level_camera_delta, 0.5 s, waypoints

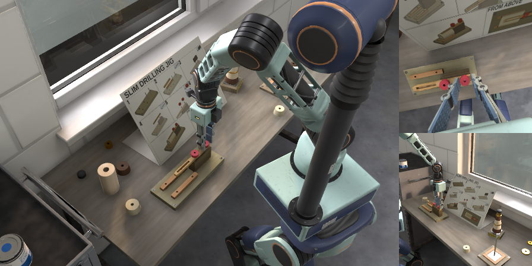R 23 1027 915, 1 100 0, 58 -1 81, 33. Base. Camera 1135, 0 73 68, 100 0 0

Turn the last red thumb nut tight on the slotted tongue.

R500500501500497500504 B500500500
